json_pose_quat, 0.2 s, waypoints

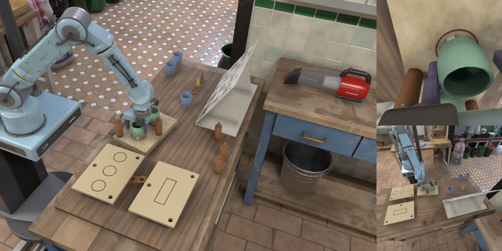R 528 160 78, 0 0 -100, -99 -10 0, 66. Base. Camera 1037 -729 1049, -25 69 -68, 93 37 4
{"arm": {"position": [0.528, 0.160, 0.078], "rotation": [0.000, 0.743, -0.669, 0.003], "gripper": 0.066}, "base": [0.000, 0.000, 0.000]}

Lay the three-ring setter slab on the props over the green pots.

{"arm": {"position": [0.532, 0.160, 0.093], "rotation": [0.001, 0.744, -0.669, 0.003]}}
